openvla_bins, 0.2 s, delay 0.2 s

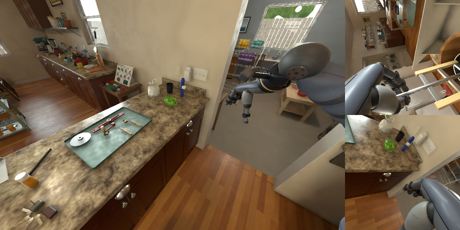R 246 -18 443, 0 79 61, -12 -60 79, 96, tips 15 -12 123, 21 106 124, 4 106 125, -13 107 122, -28 104 102. L -824 163 148, -41 89 -20, 85 29 -44, 4, tips 16 -40 124, 22 -59 124, 4 -58 123, -10 -30 82, -21 -39 59. Base. Camera 1512, 0 -79 -61

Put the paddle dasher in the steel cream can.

128 128 128 128 128 128 255 128 128 128 128 128 128 128 128 128 128 128 128 128 128 128 128 136 134 128 128 128 0 128 128 128 128 128 128 128 128 128 128 128 128 128 128 128 128 128 128
